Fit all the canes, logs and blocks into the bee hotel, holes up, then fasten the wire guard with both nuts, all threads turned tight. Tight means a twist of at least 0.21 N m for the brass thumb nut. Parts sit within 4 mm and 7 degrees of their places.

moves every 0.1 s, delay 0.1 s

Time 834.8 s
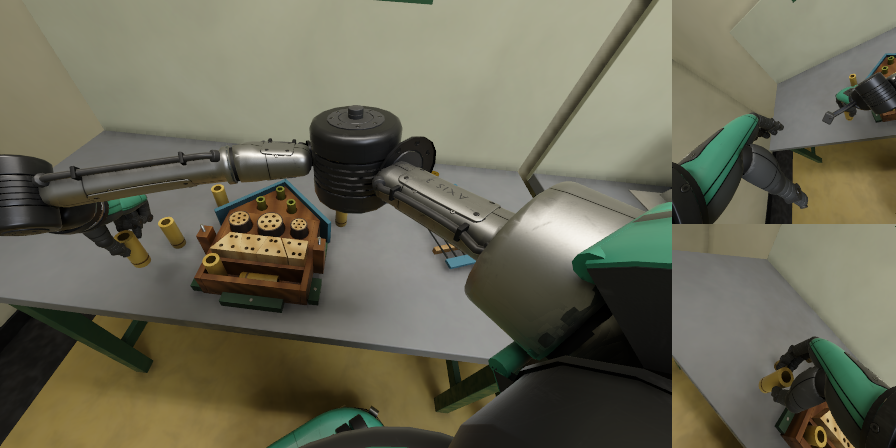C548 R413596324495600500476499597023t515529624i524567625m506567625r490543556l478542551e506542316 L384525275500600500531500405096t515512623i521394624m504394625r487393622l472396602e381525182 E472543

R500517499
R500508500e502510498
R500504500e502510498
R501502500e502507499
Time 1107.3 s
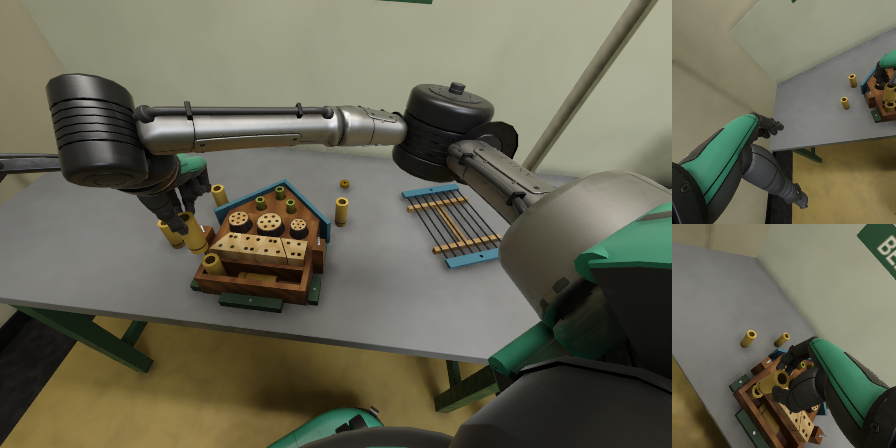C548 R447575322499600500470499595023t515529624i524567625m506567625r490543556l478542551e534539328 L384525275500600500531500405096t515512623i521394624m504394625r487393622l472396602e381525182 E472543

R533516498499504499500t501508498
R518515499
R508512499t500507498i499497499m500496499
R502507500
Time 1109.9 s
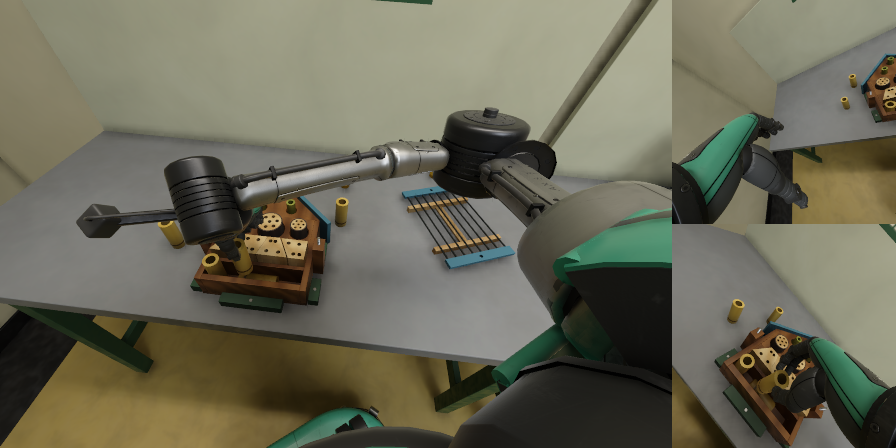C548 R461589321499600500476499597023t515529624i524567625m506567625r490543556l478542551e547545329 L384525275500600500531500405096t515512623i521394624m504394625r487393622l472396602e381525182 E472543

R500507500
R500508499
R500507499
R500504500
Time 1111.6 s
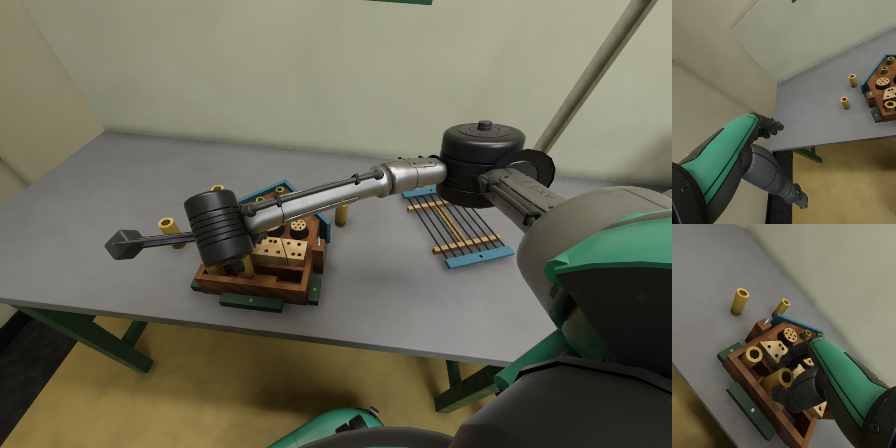C547 R461599321498600500476500597023t516529624i524567625m506567624r490543556l478542551e548549328 L384525275500600500531500405096t515512623i521394624m504394625r487393622l472396602e381525182 E472543

R501490499t501511497m499494499
R500482500
R500478500
R500481500t500511497m500495498
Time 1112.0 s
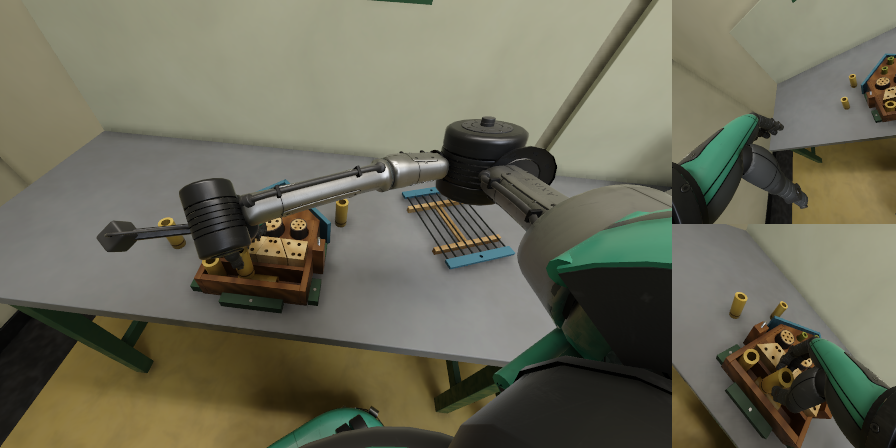C548 R461595321498600499476500597023t516529624i524567625m505567625r490543556l478542551e548548328 L384525275500600500531500405096t515512623i521394624m504394625r487393622l472396602e381525182 E472543

R500488500t500510498
R500494500t500509498i500496499
hold
R500499500m501496499
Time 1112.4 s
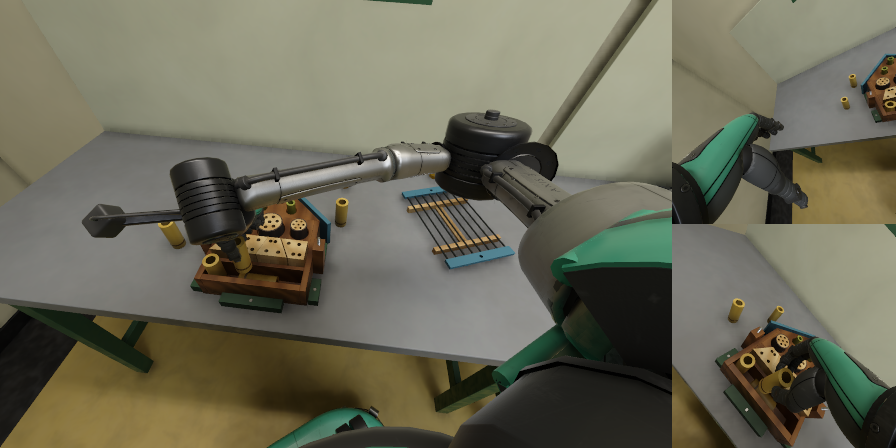C548 R461590321498600499476500597023t516529624i524566625m505567625r490543556l478542551e548546329 L384525275500600500531500405096t515512623i521394624m504394625r487393622l472396602e381525182 E472543

Rt499508498i499497499
hold
hold
R500491500t500507498
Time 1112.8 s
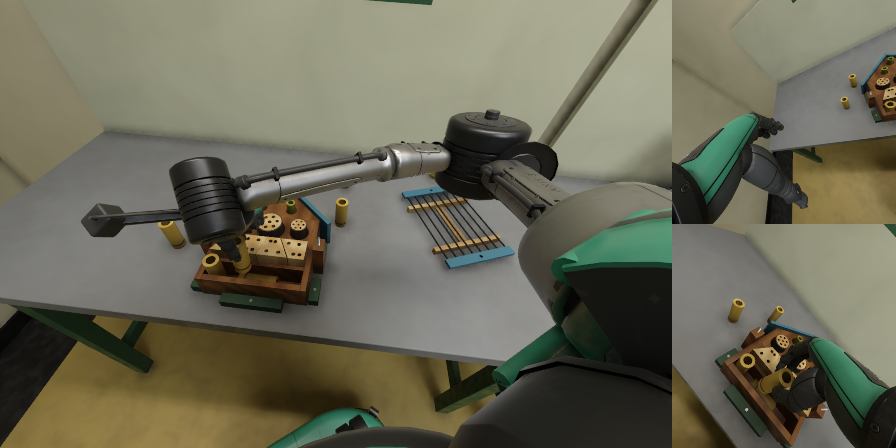C548 R461590321498600499476500597023t515529624i524567625m506567625r490543556l478542551e548546329 L384525275500600500531500405096t515512623i521394624m504394625r487393622l472396602e381525182 E472543

R498481500
R486469500t501508498e483486502
R472465501t501509498e470481501
R453472503t501510497i500496499m500495498e454484497
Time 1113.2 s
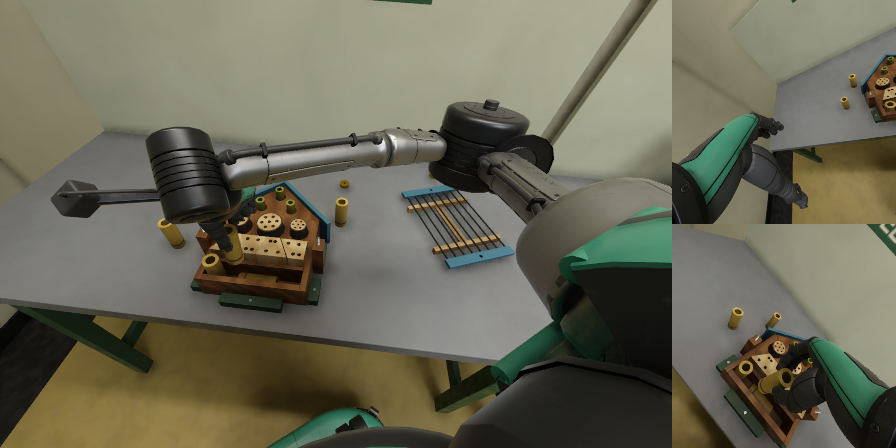C548 R458581321498600500476500597023t515528624i524566625m506567625r490543556l478542551e545543329 L384525275500600500531500405096t515512623i521394624m504394625r487393622l472396602e381525182 E472543

R439485504e444489491
R432496504e438493484
R431500504501500500500t501511498m499494498e440494478
R433509504t501512497i499495499m499493498e443497473
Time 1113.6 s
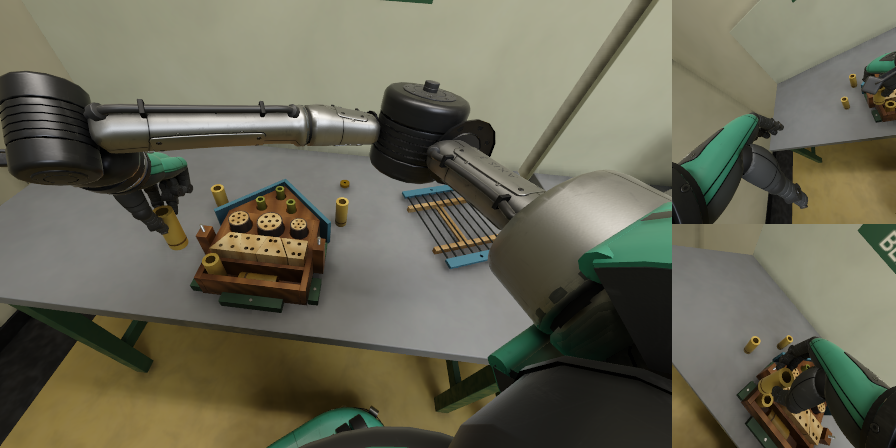C548 R433576323499600499476501597023t515529624i524566625m506567625r490543556l478542551e524538326 L384525275500600500531500405096t515512623i521394624m504394625r487393622l472396602e381525182 E472543

R440521504t501513497e450498472
R461540503501500501500t501512497e468509479
R483555502t500511497m500494498e487521488
R496557501501500501500t500509498i499496499e498525494
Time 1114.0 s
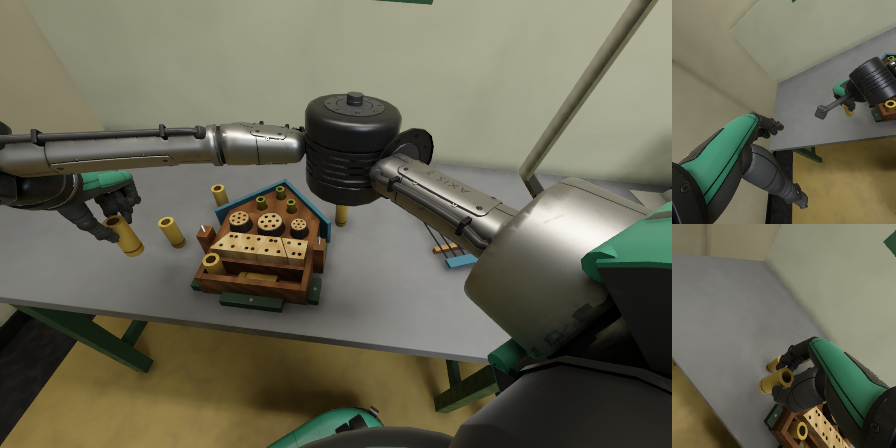C547 R413587324500600500476500597022t515529624i524567625m506567625r490543556l478542551e505537316 L384525275500600500531500405096t515512623i521394624m504394625r487393622l472396602e382525183 E472543

R501547501m500495498
R501531500t500508498
R501518500i499497499
R500508500t500508498
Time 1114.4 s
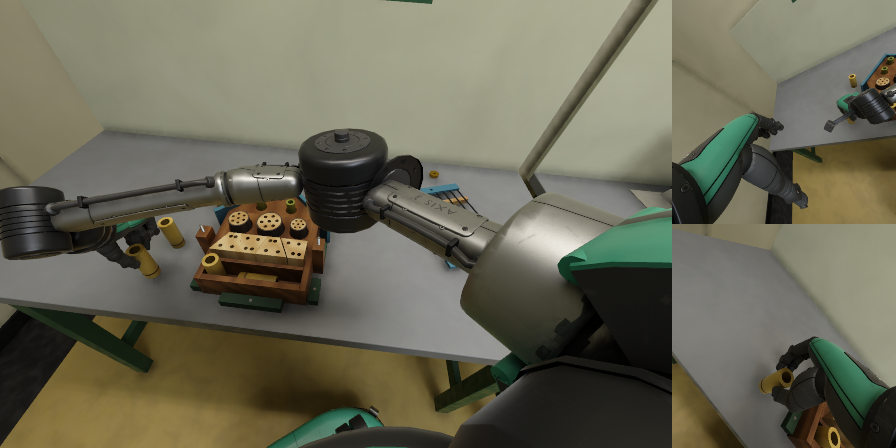C548 R412603324499600501476499597023t515529624i524566625m506567625r490543556l478542551e504546313 L384525275500600500531500405096t515512623i521394624m504394625r487393622l472396602e381525182 E472543

R501505500m501496499
hold
Rt500509498m500495499
Ri500496499m500495498
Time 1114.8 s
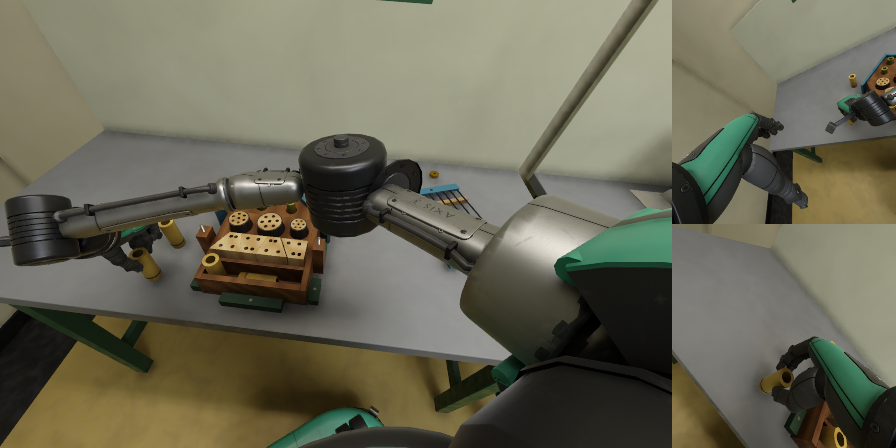C548 R413605324499600501476499597023t515529624i524567625m506567625r490543556l478542551e504547313 L384525275500600500531500405096t515512623i521394624m504394625r487393622l472396602e381525182 E472543

hold
hold
R500503500501500499500
R499505500501500498500
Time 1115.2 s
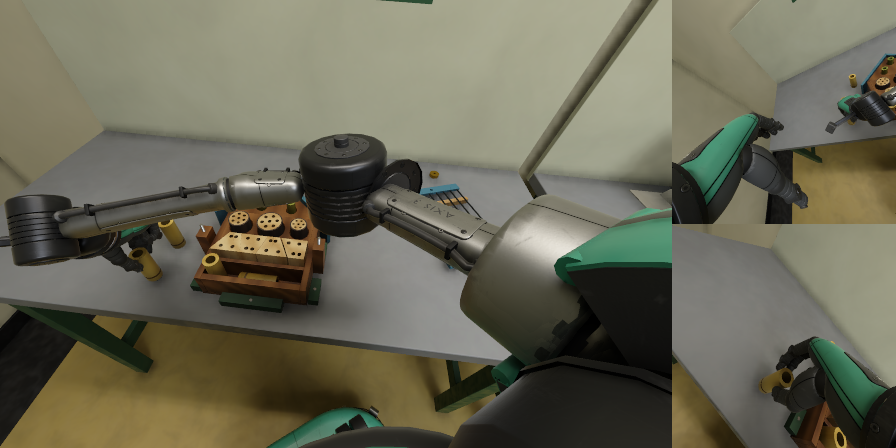C548 R413605324499600501476499597023t515529624i524566625m506567625r490543556l478542551e504547313 L384525275500600500531500405096t515512623i521394624m504394625r487393622l472396602e381525182 E472543

R499506500501500498500
R499505500
R500504500501500499500
hold
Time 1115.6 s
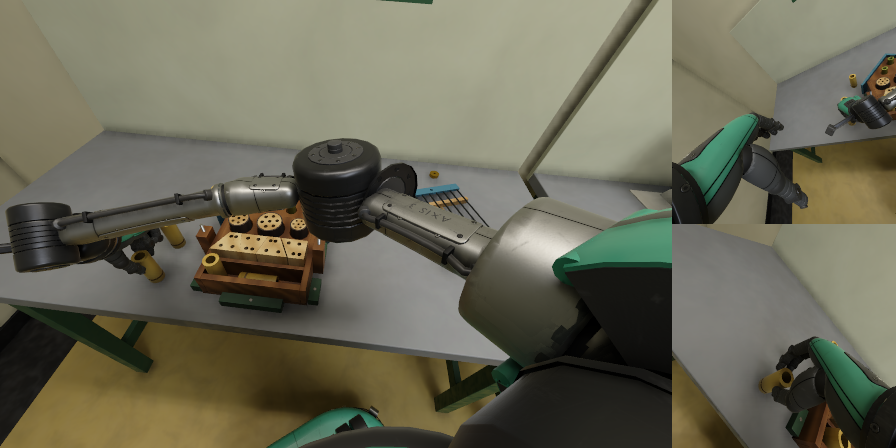C548 R412608324502600502476498597023t515529624i524566625m506567625r490543556l478542551e502548311 L384525275500600500531500405096t515512623i521394624m504394625r487393622l472396602e381525182 E472543

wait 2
R500500500t500504499i499498500m500497499
Rt499500500i500499500m500499500
Rt500499500i500501500m500501500
Rt500499500i500502500m500502500
Rt500498500i500503500m500503500
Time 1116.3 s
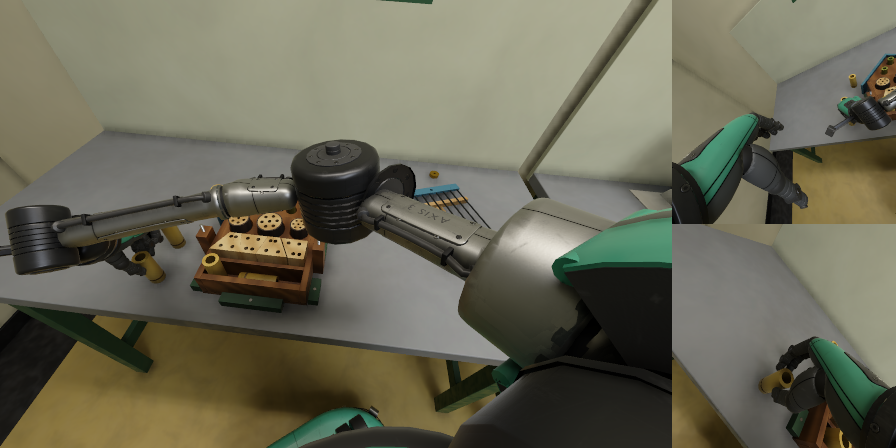C548 R412608324502600503476498597025t515527625i524567625m506568625r490543556l478542551e502548311 L384525275500600500531500405096t515512623i521394624m504394625r487393622l472396602e381525182 E472543

Rt500497500i500503500m500503500
Rt500491500i500509500m500508500r500500503l501498502
Rt500488500i500511500m500510500r500499504l501498503
Ri500508500r500498507l501498506
